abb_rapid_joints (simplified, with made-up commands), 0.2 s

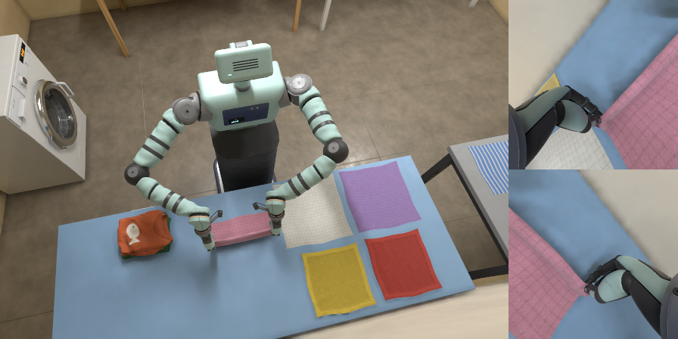R joints 60 63 -61 102 77 -79 79, 530 -243 854, -19 0 -98, 98 0 -19, 0, tips 14 39 102, 19 47 105, 2 44 103. L joints 96 33 -99 90 83 -70 108, 530 25 854, -19 0 -98, -98 0 19, 0, tips 12 -40 102, 18 -45 105, 2 -41 104. Torso joints 238. Base. Camera 832 -131 2147, -42 10 -90, 22 98 0
T_ROB_R: MoveAbsJ [59.9,62.8,-60.9,102.4,76.8,-79.2,79.2], v10, fine, tool0;
T_ROB_R: g_MoveTo 0.0;
T_ROB_R: Set_thumb [13.5,39.1,102.1];
T_ROB_R: Set_index [18.5,47.3,104.7];
T_ROB_R: Set_middle [2.1,43.9,103.3];
T_ROB_L: MoveAbsJ [96.0,33.2,-99.5,90.0,83.4,-70.3,108.4], v10, fine, tool0;
T_ROB_L: g_MoveTo 0.0;
T_ROB_L: Set_thumb [11.7,-39.9,102.2];
T_ROB_L: Set_index [17.9,-45.4,105.0];
T_ROB_L: Set_middle [2.4,-41.2,103.5];
Set_torso [237.7];
Set_base [0.0,0.0,0.0];

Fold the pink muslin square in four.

T_ROB_R: MoveAbsJ [61.3,60.2,-62.6,96.5,77.8,-77.2,75.6], v150, fine, tool0;
T_ROB_R: Set_thumb [16.6,63.2,87.6];
T_ROB_R: Set_index [16.1,27.7,94.7];
T_ROB_R: Set_middle [3.5,36.9,99.7];
T_ROB_L: MoveAbsJ [94.2,31.2,-98.9,83.8,85.1,-68.4,102.8], v150, fine, tool0;
T_ROB_L: Set_thumb [16.5,-64.0,87.5];
T_ROB_L: Set_index [16.1,-24.6,93.9];
T_ROB_L: Set_middle [3.8,-34.7,99.9];
